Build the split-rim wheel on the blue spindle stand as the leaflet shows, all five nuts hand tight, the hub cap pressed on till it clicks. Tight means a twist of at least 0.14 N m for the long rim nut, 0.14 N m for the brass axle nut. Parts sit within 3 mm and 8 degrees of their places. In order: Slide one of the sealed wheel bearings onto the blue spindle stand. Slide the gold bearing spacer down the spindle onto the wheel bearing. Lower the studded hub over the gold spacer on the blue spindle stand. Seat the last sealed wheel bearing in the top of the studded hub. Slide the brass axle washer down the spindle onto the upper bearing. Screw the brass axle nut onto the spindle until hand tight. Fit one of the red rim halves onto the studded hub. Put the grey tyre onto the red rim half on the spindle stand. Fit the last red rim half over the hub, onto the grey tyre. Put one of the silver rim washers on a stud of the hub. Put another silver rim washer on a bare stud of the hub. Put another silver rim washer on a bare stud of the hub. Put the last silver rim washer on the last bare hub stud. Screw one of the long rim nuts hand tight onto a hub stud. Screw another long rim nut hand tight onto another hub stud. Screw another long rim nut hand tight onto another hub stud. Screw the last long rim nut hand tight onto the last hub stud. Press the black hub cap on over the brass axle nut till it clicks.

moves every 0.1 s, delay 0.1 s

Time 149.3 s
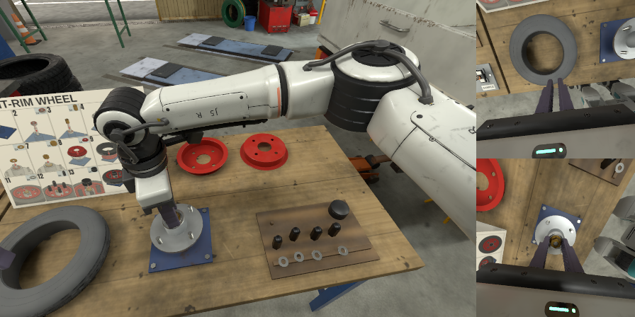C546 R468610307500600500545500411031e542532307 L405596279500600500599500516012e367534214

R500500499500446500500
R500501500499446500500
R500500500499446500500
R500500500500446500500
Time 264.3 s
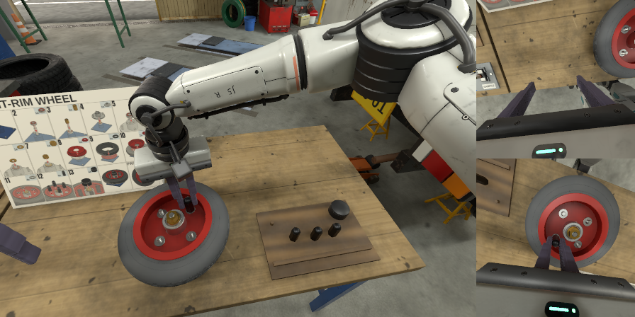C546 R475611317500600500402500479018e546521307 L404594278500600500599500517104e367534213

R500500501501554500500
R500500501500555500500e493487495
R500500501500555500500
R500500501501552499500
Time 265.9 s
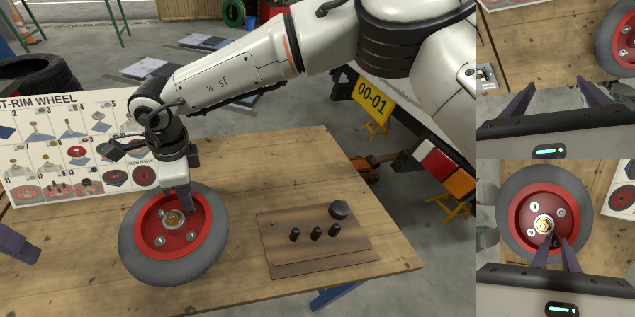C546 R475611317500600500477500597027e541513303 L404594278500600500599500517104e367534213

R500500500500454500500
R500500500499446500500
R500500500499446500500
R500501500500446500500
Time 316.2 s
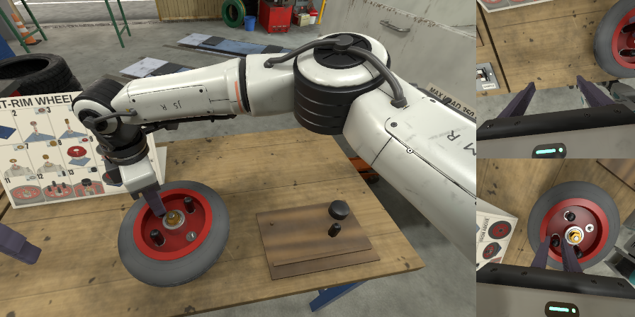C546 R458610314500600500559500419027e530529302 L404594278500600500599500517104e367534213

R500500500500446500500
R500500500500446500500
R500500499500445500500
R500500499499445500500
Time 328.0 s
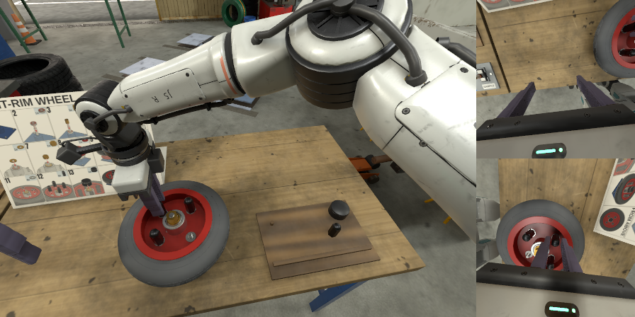C546 R458611314500600500481500598027e527518298 L404594278500600500599500517104e367534213

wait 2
R500501500500477500500
R500501500500454500500
R500500500500446500500
R500500500500446500500
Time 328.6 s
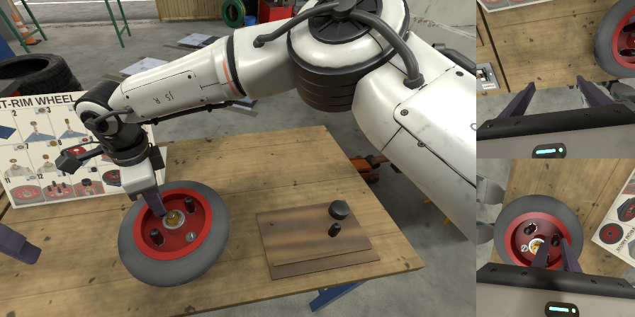C546 R458611314500600500449500586027e528520299 L404594278500600500599500517104e367534213

R500500500500446500500
R500500500500445500500
R500500500500445500500
R500500500500446500500
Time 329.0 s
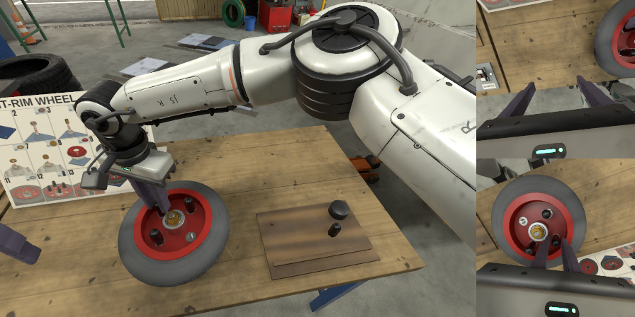C546 R458611314500600500402500520027e529524301 L404594278500600500599500517104e367534213

R500500500500446500500
R500501500500446500500
R500500500500446500500
R500500500500446500500
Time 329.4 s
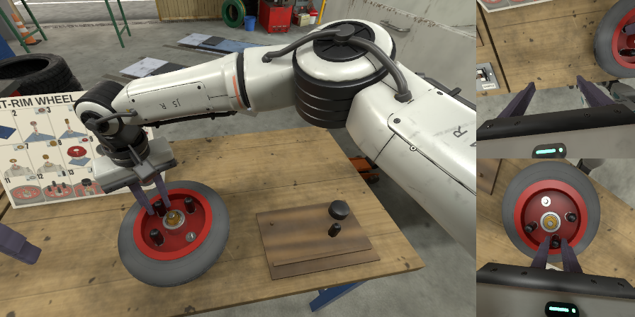C546 R458611314500600500419500441027e530527302 L404594278500600500599500517104e367534213

R500500500500445500500
R500500500500447500500
R500500500500457500500
R500500500500468500500
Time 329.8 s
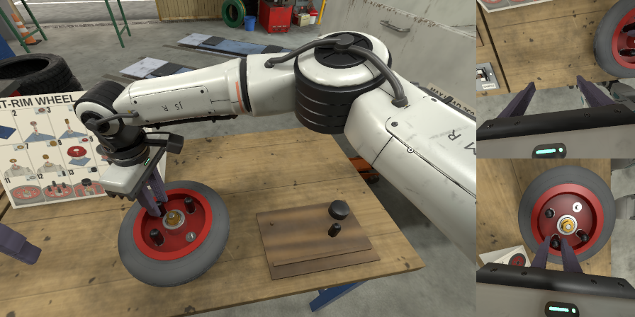C546 R458611314500600500489500401027e530529302 L404594278500600500599500517104e367534213

R500500500500483500500
R500500500500495500500
hold
R500500500499500500481
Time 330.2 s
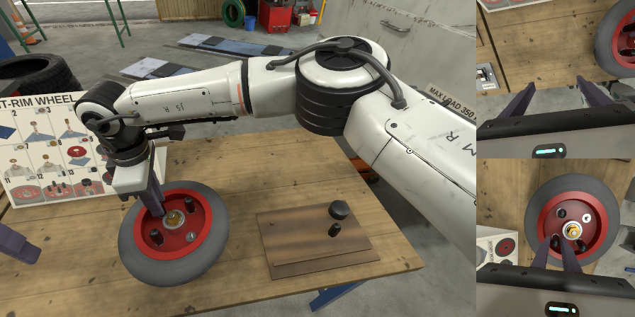C546 R458611314500600500519500402027e531530303 L404594278500600500599500517104e367534213

hold
hold
hold
hold
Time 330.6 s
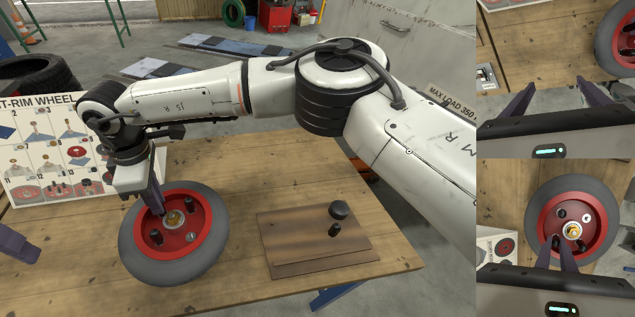C546 R458611314500600499519499402018e531530303 L404594278500600500599500517104e367534213

hold
R500500500501504500500
R500500500501523500500
R500500500500544500500
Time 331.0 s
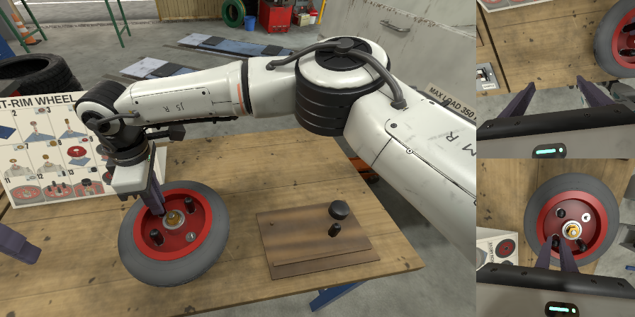C546 R458611314500600500512500401018e531530303 L404594278500600500599500517104e367534213

R500500500500553500500e497492498
R500500500501554499500
R500500500501554499500
R500500500500554500500
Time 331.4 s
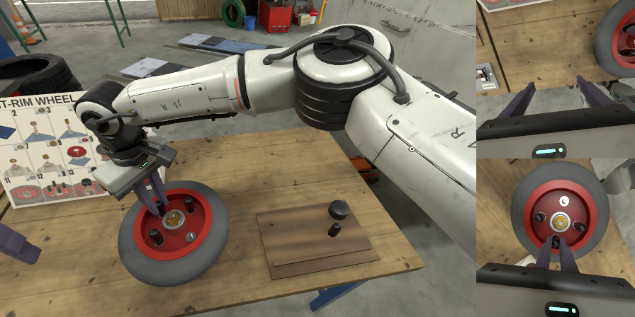C546 R458611314500600500437500422018e530527302 L404594278500600500599500517104e367534213

R500500500500554500500
R500500500500555499500
R500500500500555499500
R500500500501554500500
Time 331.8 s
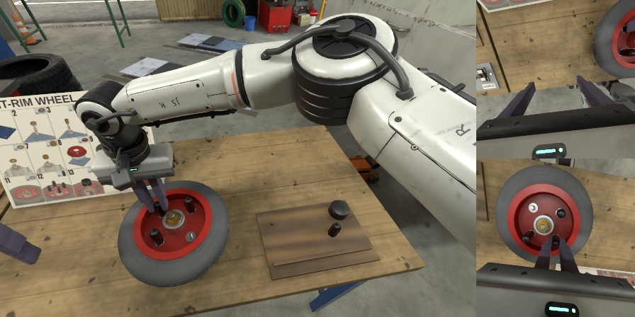C546 R458611314500600500400500494018e529525301 L404594278500600500599500517104e367534213

R500500500501554500500
R500500500500553499500
R500500500500545499500
R500500500500535500500
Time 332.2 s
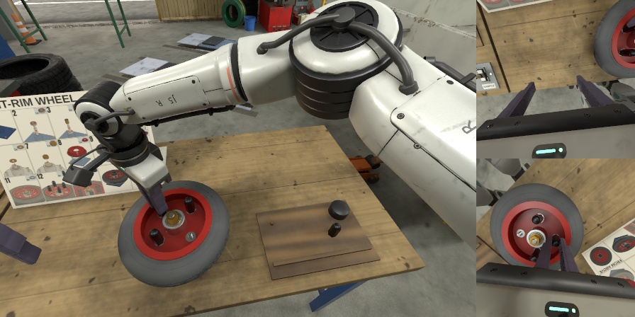C546 R458611314500600500427500568018e528522300 L404594278500600500599500517104e367534213

R500500499500527500500
R500500499500522500500
R499500498500520500500
R499500497500518500500
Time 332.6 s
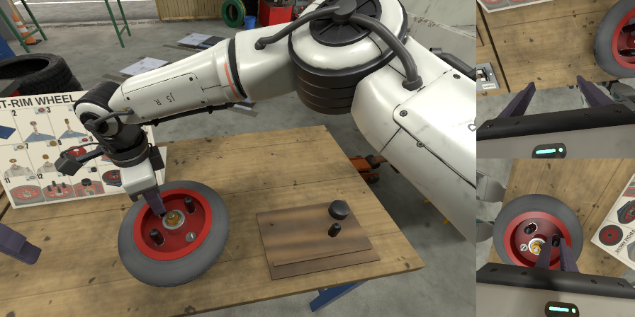C546 R458611314500600500459500591018e528520299 L404594278500600500599500517104e367534213

R498500497499511500500
R498500497499504500500
hold
hold
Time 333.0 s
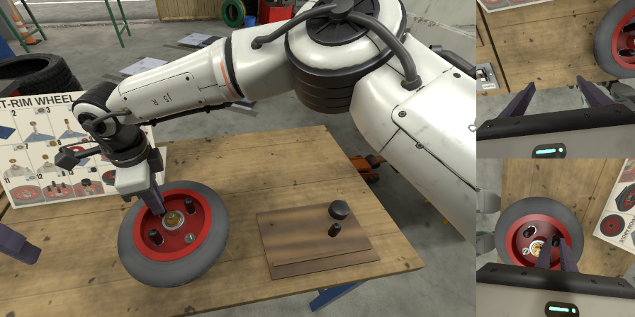C547 R458611314501600501471499596018e527520299 L404594278500600500599500517104e367534213

R499500498499497501500
R500500499499494501511
R500500500
hold
R501500501
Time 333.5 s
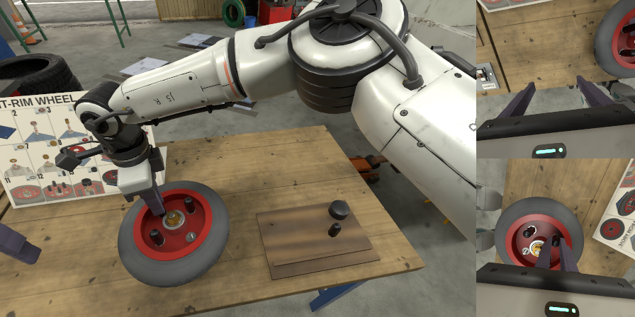C546 R458611314500600500466500594018e528520299 L404594278500600500599500517104e367534213

hold
hold
R500498500500499500504
R502490500
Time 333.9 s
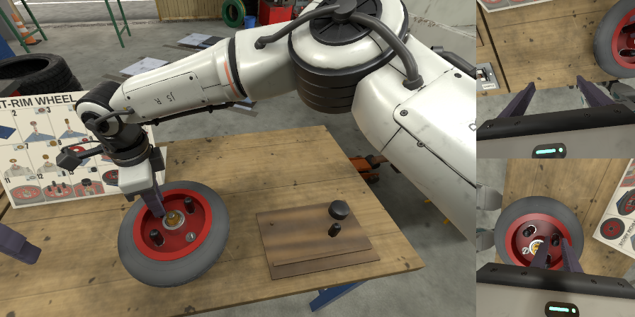C546 R458611314500600500466500594029e528520299 L404594278500600500599500517104e367534213

R506481500500498500500
R519480499500490500500e519479503
R535485498500481499500e533479508
R549492498500475499500e547484512
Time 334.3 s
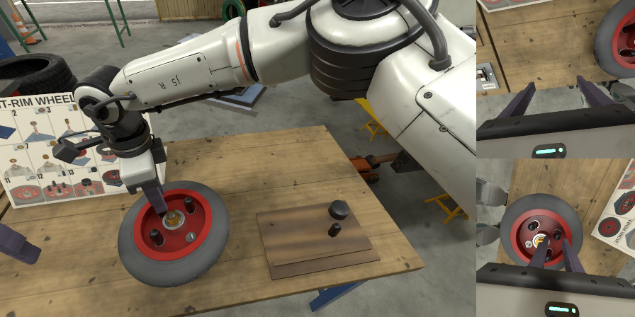C546 R462605314500600500459500591033e532515300 L404594278500600500599500517104e367534213

R557497497499471500500e555488512
R560500497499469500500
R562501497499468499500
R562504497499468499500
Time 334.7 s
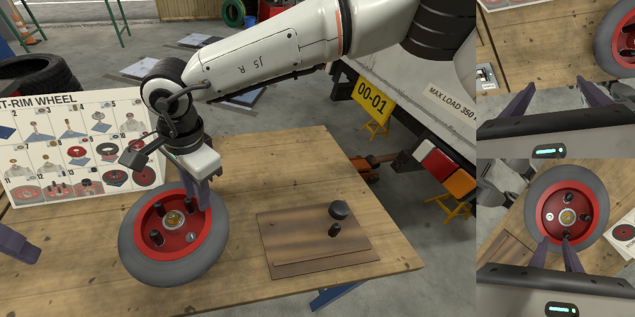C546 R486603312499600501425499566033e556509304 L404594278501600500599499517104e367534213

R562508497499468499500
R562511497500468499500
R561512497500469499500
R561511497499469499500
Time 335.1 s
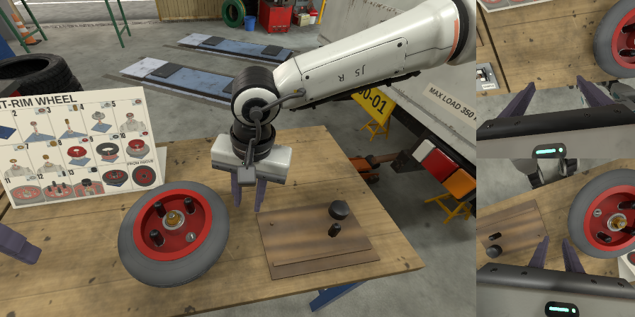C546 R513605311499600500403499523033e583510303 L404594278501600500599499517104e367534213

R561511497499469499500e555509477
R561512497500469499500
R559511496500469499500e553521468
R556510497500471499500e548526465
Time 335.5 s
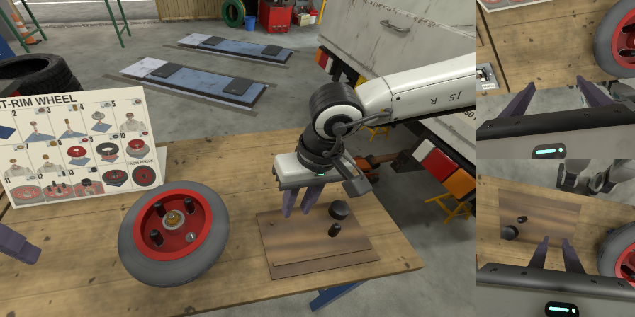C546 R540610309499600500403499475033e608515293 L404594278501600500599499517104e367534213

R550510498500474499500e541526464
R541508498500479499500e529524469
R531505498500484498500
R517503499500491499500
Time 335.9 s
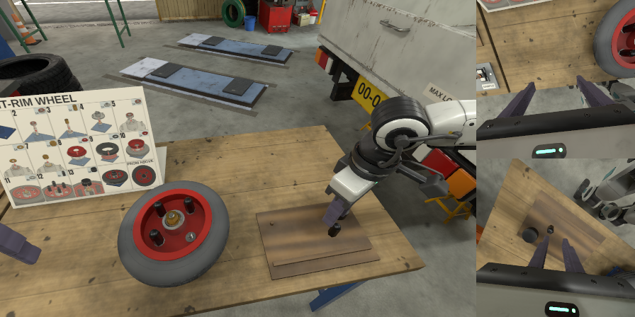C546 R561614308499600500420499440033e627527276 L404594278500600500599500517104e367534213

hold
hold
hold
R499509501499497499500
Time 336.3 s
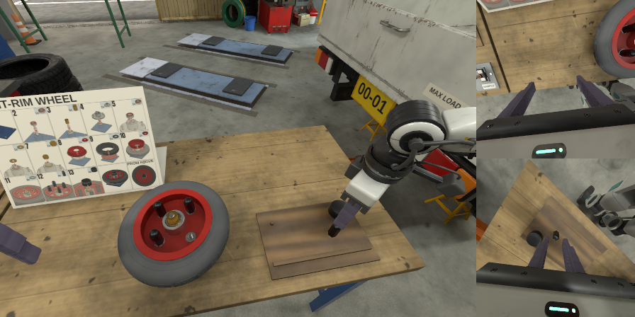C546 R566615308500600500425500434033e630528273 L404594278500600500599500517104e367534213

R498518501499495499500
R498522500500497500500
R499521500e498512504
R500517500e501512501
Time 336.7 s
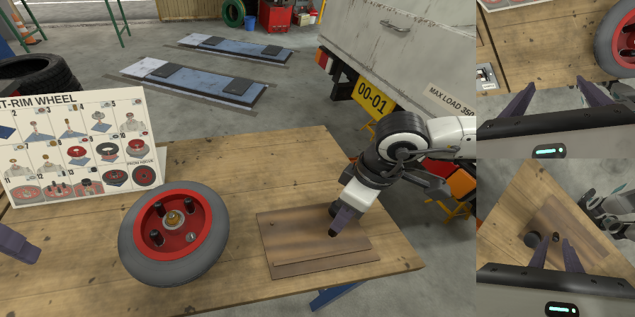C547 R565622308501600499428500430033e628530276 L404594278500600500599500517104e367534213

R501512500
R500506500
hold
hold
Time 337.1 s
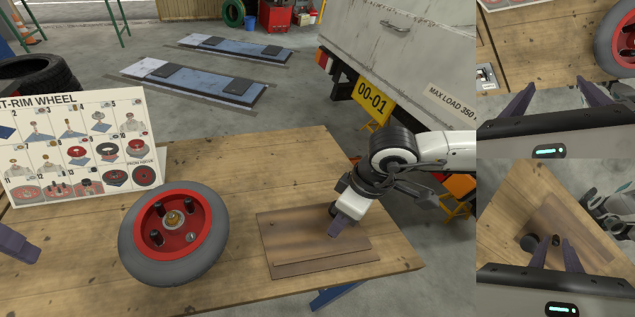C546 R565627308500600500428500431033e628533277 L404594278500600500599500517104e367534213

R500500500500500500475
hold
hold
hold
hold
